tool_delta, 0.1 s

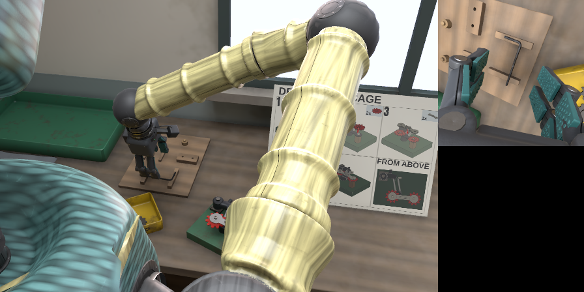R -176 792 939, 8 94 33, -22 34 -91, 68. Camera 897, -1 62 78, 100 1 0

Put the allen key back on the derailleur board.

R499492469499501500540
